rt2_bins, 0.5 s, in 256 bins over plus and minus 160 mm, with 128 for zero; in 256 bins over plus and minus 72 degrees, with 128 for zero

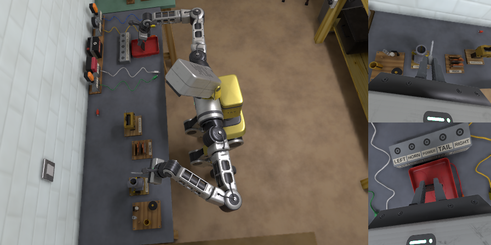R 381 -570 78, 44 -4 -90, -10 -100 0, 21. L 411 323 204, 71 -18 -68, -25 -97 0, 13. Base. Camera 157 660 1505, 2 -40 -92, -98 15 -9

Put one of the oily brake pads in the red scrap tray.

0 145 126 97 128 128 128 254 128 128 128 128 128 128 254 128 128 128
